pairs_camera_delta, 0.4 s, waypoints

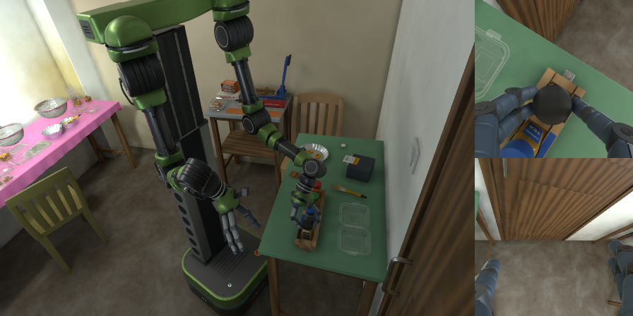R 30 221 865, 52 85 -2, -40 22 -89, 126, tips 0 -75 146, 12 74 147, -12 74 147. L 283 267 1219, 23 94 26, -97 24 0, 37, tips 0 27 145, 12 -27 146, -12 -27 146. Base. Camera 1091, -11 -79 -61

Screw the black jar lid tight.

R: position x=+0 y=+0 z=+0 index index_x=+0 index_y=+0 index_z=+0 middle middle_x=+0 middle_y=+0 middle_z=+0 | L: position x=+3 y=-1 z=+1 rotation rx=+6.3 ry=+38.2 rz=+29.6 grip=-15 thumb thumb_x=+0 thumb_y=-11 thumb_z=-3 index index_x=+0 index_y=+9 index_z=-2 middle middle_x=+0 middle_y=+9 middle_z=-2 | base forward=+0 left=+0 turn_left=+0.0
